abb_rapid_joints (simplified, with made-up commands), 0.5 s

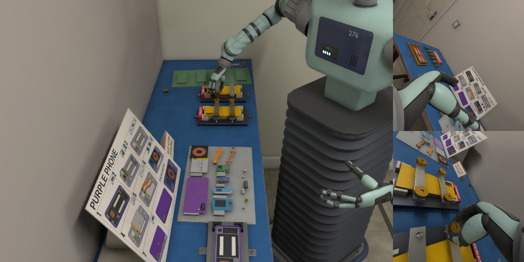R joints -55 57 18 108 94 -31 -25, 159 -527 873, 0 0 -100, 100 8 0, 20, tips 13 23 104, 20 56 105, 6 55 105. L joints 9 90 -38 112 30 30 131, 417 291 1109, 17 -98 6, -94 -15 29, 81, tips 13 10 103, 18 -89 104, 3 -89 105. Torso joints 356. Base. Camera 984 622 1688, -42 -69 -59, -83 55 -5
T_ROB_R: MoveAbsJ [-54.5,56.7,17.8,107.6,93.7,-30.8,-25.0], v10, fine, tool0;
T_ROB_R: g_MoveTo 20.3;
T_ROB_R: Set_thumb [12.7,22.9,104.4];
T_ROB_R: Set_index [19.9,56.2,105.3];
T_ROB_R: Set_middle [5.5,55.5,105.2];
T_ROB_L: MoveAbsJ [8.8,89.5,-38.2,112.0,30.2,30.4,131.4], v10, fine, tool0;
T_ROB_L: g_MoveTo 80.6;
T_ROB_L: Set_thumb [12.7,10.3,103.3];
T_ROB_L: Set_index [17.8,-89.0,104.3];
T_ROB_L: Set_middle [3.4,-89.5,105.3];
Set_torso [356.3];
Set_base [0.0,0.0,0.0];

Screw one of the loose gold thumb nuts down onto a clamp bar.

T_ROB_R: MoveAbsJ [-46.6,32.0,25.2,120.0,46.0,-56.1,39.0], v200, fine, tool0;
T_ROB_R: g_MoveTo 5.6;
T_ROB_R: Set_thumb [13.1,30.6,102.2];
T_ROB_R: Set_index [19.9,52.2,104.3];
T_ROB_R: Set_middle [5.4,51.8,103.8];
T_ROB_L: MoveAbsJ [8.9,89.6,-38.2,112.1,30.2,30.3,131.5], v10, fine, tool0;
Set_base [0.0,-0.1,0.0];
